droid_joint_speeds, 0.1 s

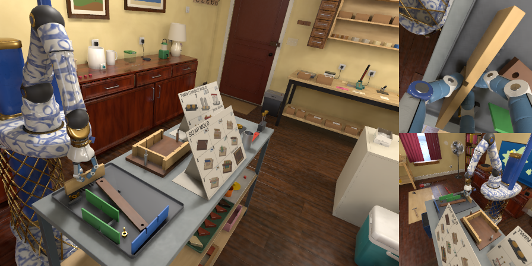R joints 5 26 -5 133 5 22 -11, 386 -51 893, -1 0 -100, 100 -5 -1, 14, tips 0 -11 148, 14 10 146, -13 11 146. Torso joints 583. Base. Camera 1097 -512 1549, -40 79 -47, 85 51 13

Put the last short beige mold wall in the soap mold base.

[-0.27, -0.41, 0.01, 0.03, -0.15, 0.38, 0.11, 1.00, 0.000, 0.000, 0.000, 0.000, 0.000, 0.000, 0.000, 0.000, 0.000, 0.000, 0.000, 0.000, 0.00]
